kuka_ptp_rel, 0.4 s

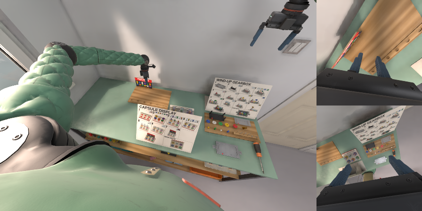R joints 105 44 -93 91 -80 97 -133, 851 -252 594, 0 0 -100, 0 -100 0, 110. L joints 82 53 -105 84 87 -67 -23, 840 438 164, 0 0 -100, -82 -57 0, 38. Torso joints 866. Base. Head 22 52. Camera 137 30 837, 56 23 -79, 37 -93 0

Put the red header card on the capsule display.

R: PTP_REL {A1 0.10, A2 -0.02, A3 0.04, A4 -0.06, A5 0.07, A6 0.12, A7 -0.02}
L: PTP_REL {A1 -1.01, A2 -0.84, A3 1.62, A4 -8.96, A5 3.20, A6 -0.44, A7 -24.70}
SET_torso({t1 -1.8})
